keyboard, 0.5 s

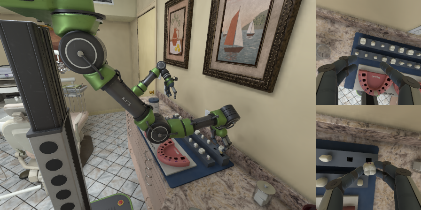R 358 521 678, 28 96 -1, 53 -16 -83, 21, tips 0 -17 144, 12 21 146, -12 20 146. L 116 367 1109, 24 97 10, 50 -4 -87, 52, tips 0 35 145, 12 -34 147, -12 -34 147. Base. Camera 634, 0 37 93, 100 -1 0

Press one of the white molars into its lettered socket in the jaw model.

R> a40 r7 s4 k5 q33 l22 x15 thumb 0 1 0 index 0 -1 0 middle 0 -1 -1
